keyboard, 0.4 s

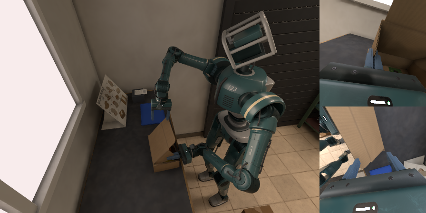R -42 668 703, -14 99 -10, -99 -14 -8, 78. L -3 827 539, -98 0 -22, -22 -2 98, 2. Base. Camera 944, -4 64 77, 100 6 0

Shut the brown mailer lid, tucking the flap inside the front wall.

R> a2 f13 s29 i4 q4 l3 L> a1 j1 x1
